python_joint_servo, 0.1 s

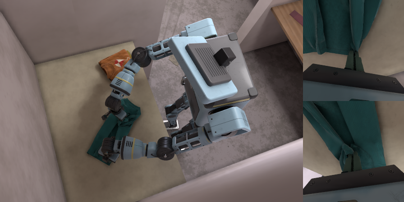R joints 75 6 -91 56 87 -72 -171, 479 -4 39, -17 18 -97, 61 -76 -25, 3. L joints 60 7 -38 41 19 -86 -110, 589 238 28, 6 22 -97, -77 63 10, 3. Torso joints 511. Base. Camera 558 492 1670, -17 -33 -93, -97 20 11
right.servo_j([1.307, 0.104, -1.594, 0.972, 1.515, -1.254, -2.980])
right.gripper.move(0.003)
left.servo_j([1.051, 0.116, -0.658, 0.719, 0.337, -1.496, -1.928])
left.gripper.move(0.003)
torso.move(0.511)
base.move(0.000, 0.000, 0.000)

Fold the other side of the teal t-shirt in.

right.servo_j([1.310, 0.099, -1.592, 0.951, 1.509, -1.249, -2.976])
right.gripper.move(0.001)
left.servo_j([1.032, 0.135, -0.655, 0.766, 0.339, -1.519, -1.923])
left.gripper.move(0.001)
